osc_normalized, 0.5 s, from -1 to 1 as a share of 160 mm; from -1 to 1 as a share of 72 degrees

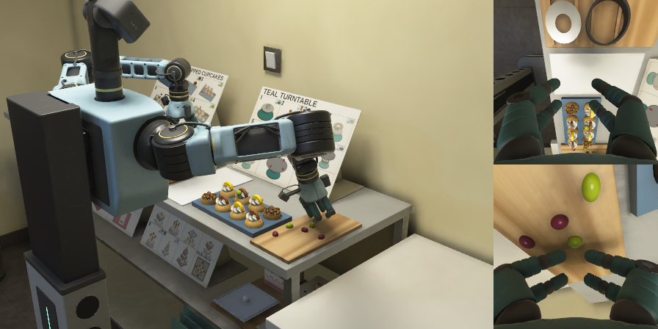R 534 -221 29, 26 -13 -96, 43 90 0, 21, tips 19 -19 109, 19 18 109, -19 19 109, -19 -18 109. L 412 253 165, 0 0 -100, 100 -1 0, 43, tips 19 30 131, 19 -30 131, -19 -30 131, -19 29 131. Base. Camera -552 -1180 774, 60 70 -37, 76 -65 -1

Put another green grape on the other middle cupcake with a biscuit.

[-0.005, 0.003, -0.115, 0.000, 0.000, 0.000, 0.63, 0.000, 0.000, 0.000, 0.000, 0.000, 0.000, 0.000, 0.000, 0.000, 0.000, 0.000, 0.000, 0.000, 0.000, 0.000, 0.000, 0.000, 0.000, 0.22, 0.000, 0.000, 0.000, 0.000, 0.000, 0.000, 0.000, 0.000, 0.000, 0.000, 0.000, 0.000, 0.000, 0.000, 0.000]
